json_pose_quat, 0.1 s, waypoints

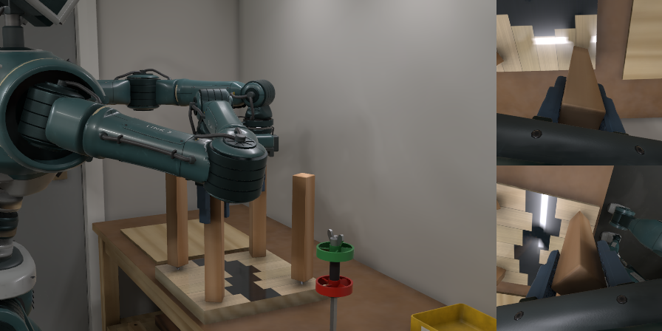R 355 -165 204, 0 -1 -100, -90 -43 0, 46. L 554 37 201, 0 0 -100, 25 97 0, 34. Base. Camera -153 -1319 549, 44 88 -20, 89 -45 0
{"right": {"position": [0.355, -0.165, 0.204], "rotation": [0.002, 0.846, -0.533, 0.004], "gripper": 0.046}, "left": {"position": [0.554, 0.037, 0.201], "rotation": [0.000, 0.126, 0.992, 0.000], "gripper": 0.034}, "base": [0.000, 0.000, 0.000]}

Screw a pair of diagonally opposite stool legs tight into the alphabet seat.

{"right": {"position": [0.354, -0.163, 0.203], "rotation": [0.000, 0.888, -0.461, 0.008], "gripper": 0.058}, "left": {"position": [0.553, 0.038, 0.202], "rotation": [0.000, 0.026, 1.000, 0.000], "gripper": 0.058}}
